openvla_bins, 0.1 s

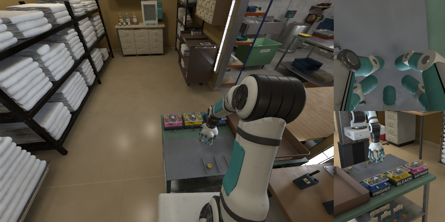R 257 188 859, -1 71 70, 88 -33 35, 34, tips 0 -25 146, 24 -8 146, 15 20 147, -15 20 147, -23 -8 146. Base. Camera 1673, 0 -72 -70

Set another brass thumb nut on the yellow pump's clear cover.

143 137 122 128 114 114 55 128 128 128 128 128 128 128 128 128 128 128 128 128 128 128 128 128 128
